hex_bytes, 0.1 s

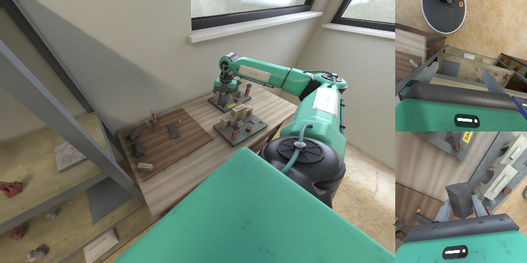R 146 453 649, 0 100 0, 96 0 -29, 51. L -383 255 -65, 0 100 0, -75 0 -66, 110. Base. Head -41 48. Camera 1477, 0 75 67, 100 0 0

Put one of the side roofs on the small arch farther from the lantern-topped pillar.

8788C07E28017FC8D99F8800800800800800800000800800800800800
